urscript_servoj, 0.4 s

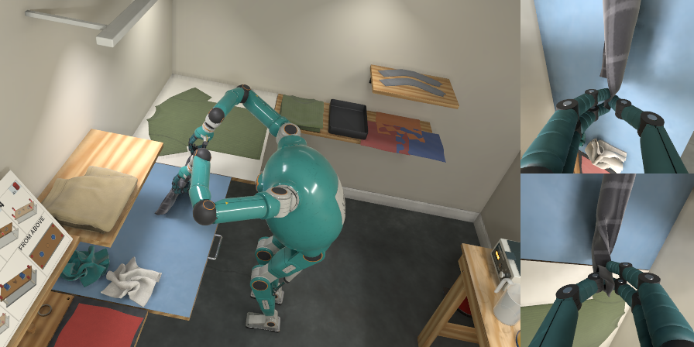R joints 118 64 -68 117 84 -91 59, 514 -119 1010, 41 0 -91, 86 34 39, 0, tips 0 -3 145, 12 7 147, -12 0 146. L joints 112 68 -68 121 -101 88 -101, 516 141 975, 42 0 -91, -91 1 -42, 0, tips 0 9 146, 12 -2 145, -12 -2 146. Torso joints 401. Base. Camera 124 1560 2351, 3 -77 -64, -98 -14 13
servoj([2.0647, 1.1246, -1.1940, 2.0440, 1.4637, -1.5877, 1.0377]) # right
rq_move(255) # right
set_thumb([0.000, -0.003, 0.145]) # right
set_index([0.012, 0.007, 0.147]) # right
set_middle([-0.012, 0.000, 0.146]) # right
servoj([1.9622, 1.1853, -1.1950, 2.1096, -1.7626, 1.5320, -1.7659]) # left
rq_move(255) # left
set_thumb([0.000, 0.009, 0.146]) # left
set_index([0.012, -0.002, 0.145]) # left
set_middle([-0.012, -0.002, 0.146]) # left
set_torso([0.401])
set_base([0.000, 0.000, 0.0000])

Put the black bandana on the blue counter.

servoj([2.0125, 1.1351, -1.2002, 2.1464, 1.4782, -1.5810, 1.1191]) # right
rq_move(254) # right
set_thumb([0.000, 0.020, 0.131]) # right
set_index([0.012, -0.012, 0.138]) # right
set_middle([-0.012, -0.017, 0.137]) # right
servoj([1.9132, 1.1909, -1.2061, 2.1877, -1.7510, 1.5266, -1.7011]) # left
set_thumb([0.000, -0.015, 0.132]) # left
set_index([0.012, 0.014, 0.137]) # left
set_middle([-0.012, 0.016, 0.136]) # left
